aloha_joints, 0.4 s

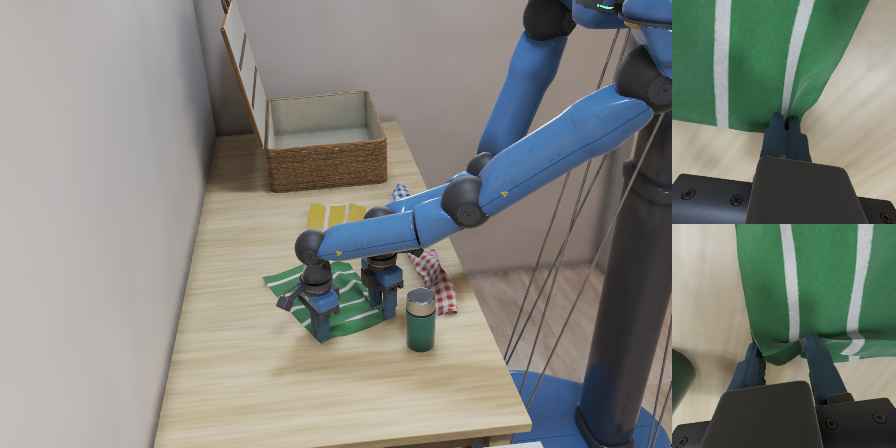R joints -30 21 73 0 -94 2, 498 23 18, 0 0 -100, 46 -89 0, 42. L joints -13 45 32 0 -76 -139, 645 84 14, 0 0 -100, -46 89 0, 3. Torso joints 716. Base. Camera 656 1140 926, -5 -86 -52, -99 9 -6
[-0.229, 0.778, 0.555, -0.004, -1.333, -2.432, 0.03, -0.518, 0.363, 1.281, 0.002, -1.646, 0.036, 0.44, 0.716, 0.000, 0.000, 0.000]

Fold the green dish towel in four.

[-0.228, 0.791, 0.517, -0.004, -1.309, -2.432, 0.06, -0.516, 0.369, 1.253, 0.004, -1.626, 0.035, 0.44, 0.716, 0.000, 0.000, 0.000]
